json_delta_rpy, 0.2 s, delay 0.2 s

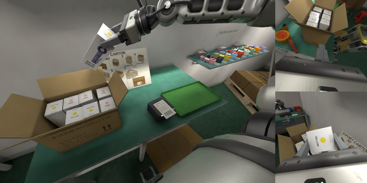R 498 -99 431, 53 77 -36, 84 -47 25, 73. L 424 395 275, 4 -82 -58, -100 -5 0, 0. Base. Head -26 44. Camera 114 -35 522, 65 -31 -70, -43 -90 0

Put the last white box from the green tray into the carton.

{"right": {"position": {"x": -13.0, "y": 45.9, "z": 5.7}, "rotation": {"roll": -5.9, "pitch": 3.7, "yaw": 3.1}, "grip": 0.65}}
